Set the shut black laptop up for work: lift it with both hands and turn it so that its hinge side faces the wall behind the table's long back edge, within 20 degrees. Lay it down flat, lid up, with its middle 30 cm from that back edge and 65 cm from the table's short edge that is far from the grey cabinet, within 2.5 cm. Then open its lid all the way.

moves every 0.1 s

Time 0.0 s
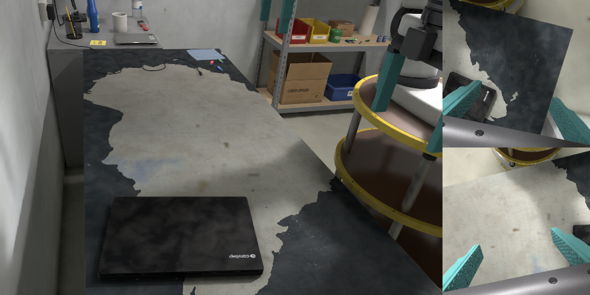C532 R539561501500600500530500405110e618464528 L574563370500600500530500405110e646470416

R501500501 L501499501
R497504494499500500500 L494504501501500501500
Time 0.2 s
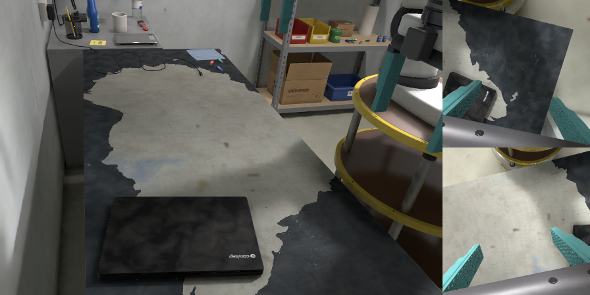C532 R539561500500600500530500405110e618464528 L574563370500600500530500405110e646470416

R490512483498501501500 L483512502502501503500
R483520472496501501500 L473520503502502505500
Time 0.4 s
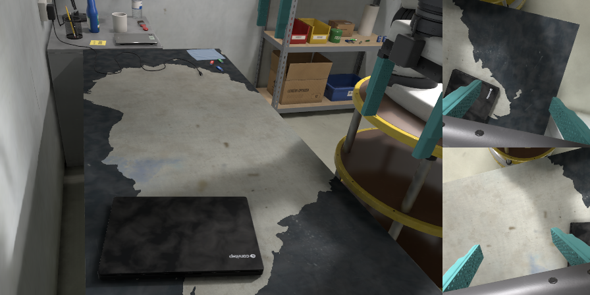C532 R536565495500600498529498404110e615465526 L569567371497600502529503404110e643471414

R479525465495501502500 L467524504503502507500
R478527462494501502500 L463526505504502508500
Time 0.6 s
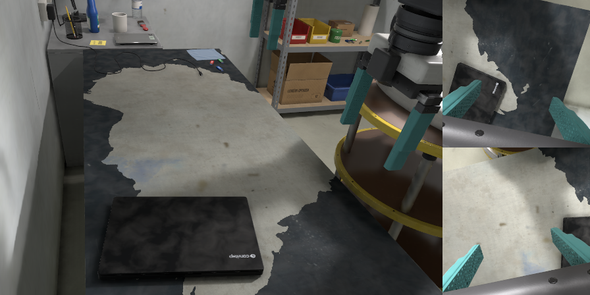C532 R531571487499600494529495404110e609468523 L561572372492600505527507404110e639474412

R478528461494501502500 L463527505504502508500
R477529462494502502500 L463528504504502508500
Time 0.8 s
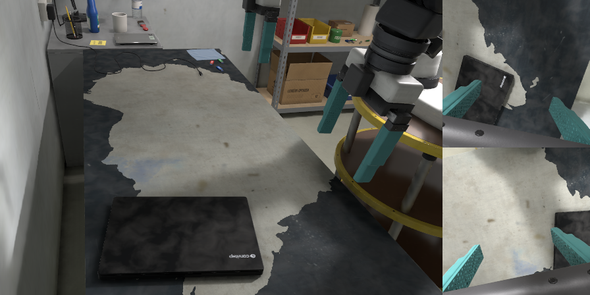C532 R526578478498599490528491404110e603472519 L552579372487599508525511404110e634478409

R477529462493502503500 L463528504504502508500
R477529462493502503500 L463528505504503509500
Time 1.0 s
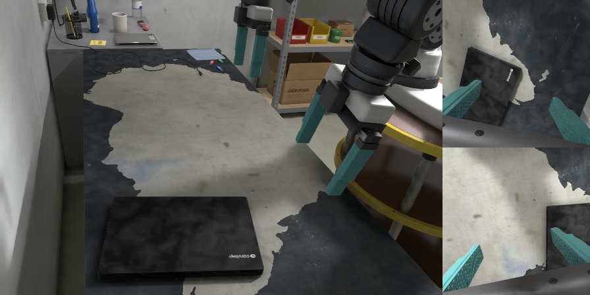C532 R521584470496599485526487404110e597476515 L543585373481598511523516404110e629482405

R477530463493502502500 L464529505505503509500
R478531463493501503500 L464530504505502509500
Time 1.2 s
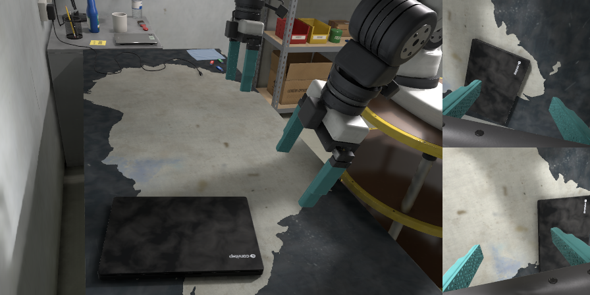C532 R516591461495598481525482405110e590481511 L535592374475596516519521404110e625488401

R478531463493502503500 L464530504505502510500
R478531464493502503500 L465530504505503510500
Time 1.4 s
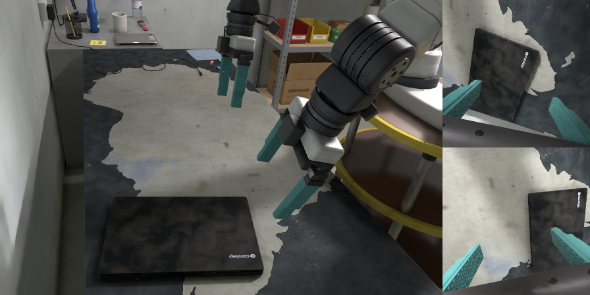C532 R511598453493597476524478405110e585487508 L527599374469593520516526405110e621494397

R478532464492502503500 L465531505505503510500
R478533465492502503500 L465532505505502511500
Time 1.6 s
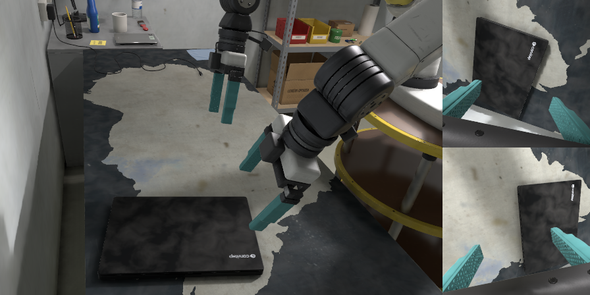C532 R506606445491595471523473406110e579493504 L519606375463590524512530405110e617502393

R478534466492502503500 L466532505505502511500
R479535466491502503500 L467533504505503511500
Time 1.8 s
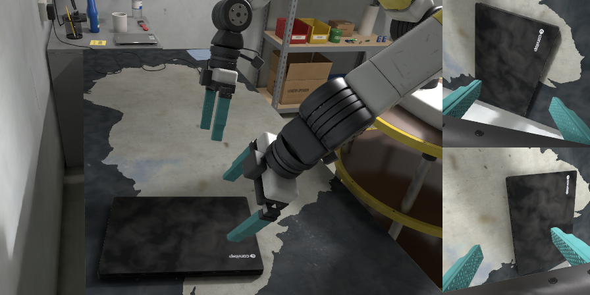C532 R501614437489593465523468408110e574501501 L511614376457586528508535407110e614511388

R480535467491502503500 L468534504506503512500
R481536468491502503500 L469535505506503512500
